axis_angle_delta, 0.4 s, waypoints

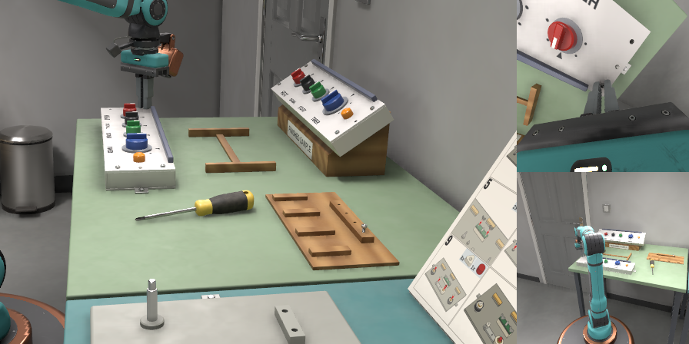R 329 414 52, 0 0 -100, -89 46 0, 7. Base. Camera 774 -1249 448, -10 95 -31, 99 11 4

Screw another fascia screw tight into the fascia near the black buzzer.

position: 0.1 -0.1 0.0; rotation: 0.01 0.00 -1.00 57.3; gripper: 0.0
base: 0.0 0.0 0.0
